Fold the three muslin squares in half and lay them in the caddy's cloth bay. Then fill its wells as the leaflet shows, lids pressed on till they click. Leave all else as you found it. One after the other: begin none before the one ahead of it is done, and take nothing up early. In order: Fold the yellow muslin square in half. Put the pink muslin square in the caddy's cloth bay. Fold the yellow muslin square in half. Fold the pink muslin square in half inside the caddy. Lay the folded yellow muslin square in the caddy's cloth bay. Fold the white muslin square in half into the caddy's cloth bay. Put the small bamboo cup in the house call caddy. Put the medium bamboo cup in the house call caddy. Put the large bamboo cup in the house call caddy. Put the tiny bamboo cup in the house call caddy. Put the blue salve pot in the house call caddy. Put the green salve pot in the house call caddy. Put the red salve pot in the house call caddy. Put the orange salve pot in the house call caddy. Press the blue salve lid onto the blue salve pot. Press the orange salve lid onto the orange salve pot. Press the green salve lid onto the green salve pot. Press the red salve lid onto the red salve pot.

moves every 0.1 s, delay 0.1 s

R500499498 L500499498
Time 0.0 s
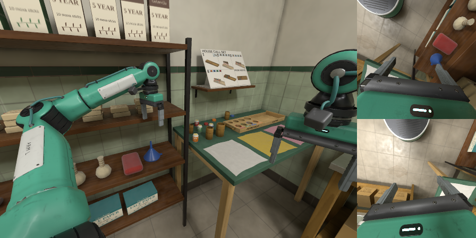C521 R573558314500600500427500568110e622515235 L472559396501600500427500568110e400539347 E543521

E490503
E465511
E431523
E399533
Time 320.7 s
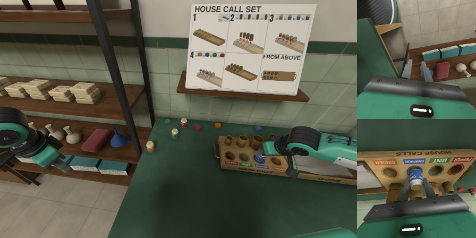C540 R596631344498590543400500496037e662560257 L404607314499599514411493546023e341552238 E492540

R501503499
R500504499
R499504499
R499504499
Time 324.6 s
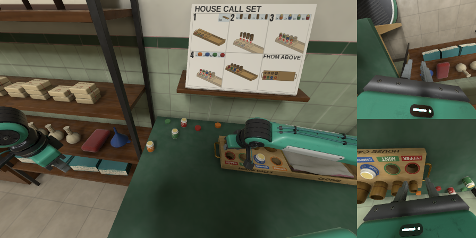C540 R559626350498591542400500495050e648574295 L404607314499599514411493546023e341552238 E492540

R455502524
R456501524501500501505
R457501523e459507536
R456502523
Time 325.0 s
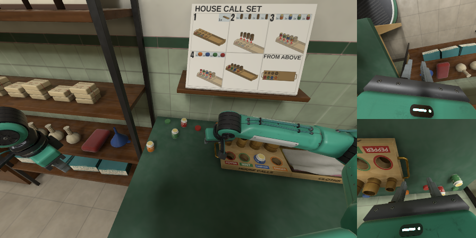C540 R540627359498591542400500496055e632581313 L404607314499599514411493546023e341552238 E492540

R456501524
R457502524500500500505
R456501524
R458502523
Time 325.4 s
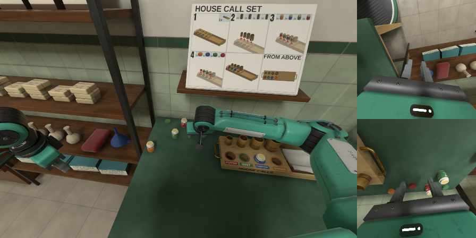C540 R522628370498590543400500496060e614584326 L404607314499599514411493546023e341552238 E492540

R466503519
R475505515e473501511
R480505512
R481505512
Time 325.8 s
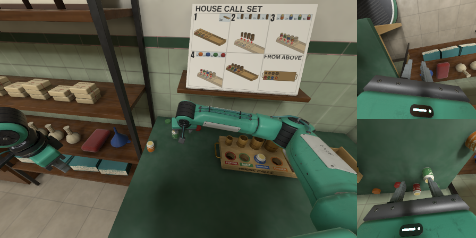C540 R507630378498591542400500496060e598585333 L404607313499599514411493546023e341552238 E492540

R481505512
R481505511
R488503506
hold
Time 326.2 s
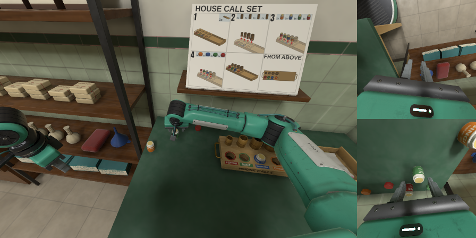C540 R498632384498591543400500496060e589586336 L404607313499599514411493546023e341552238 E492540

hold
hold
R501499500
hold
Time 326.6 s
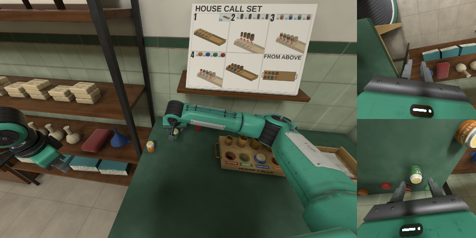C540 R497632384498590543400500496060e588586336 L404607313499599514411493546023e341552238 E492540

hold
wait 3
R502499499
R503499499
hold
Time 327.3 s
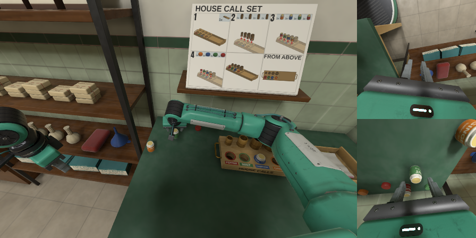C540 R497632384498590543400500496060e588586336 L404607313499599514411493546023e341552238 E492540

hold
hold
R501504501
R501509504
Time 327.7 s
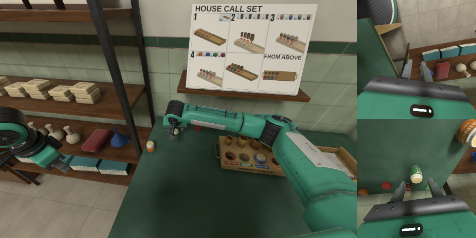C540 R497632384498590543400500496060e588586336 L404607313499599514411493546023e341552238 E492540

R501512505
R501512505
R502512504
R502511504
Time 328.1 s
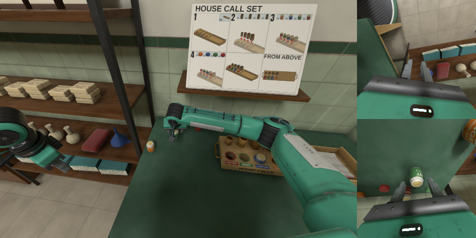C540 R497638387498590543400500496060e588589335 L404607313499599514411493546023e341552238 E492540

R501507502
hold
hold
hold
R501499499500500500497
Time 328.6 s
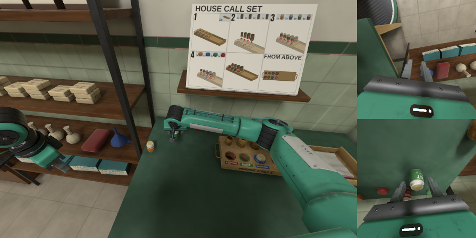C540 R497640388498590543400500496060e587590335 L404607313499599514411493546023e341552238 E492540

R501499500500500500497
R501499500500500500497
hold
R501499499500500500497
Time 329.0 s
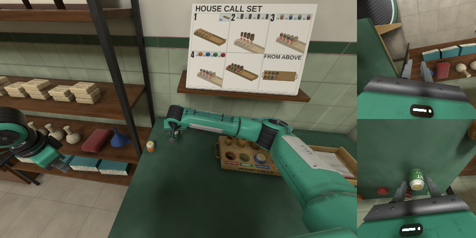C540 R497640388498590543400500496054e587590335 L404607313499599514411493546023e341552238 E492540

hold
R501499499500500500497
hold
R501499499500500500497
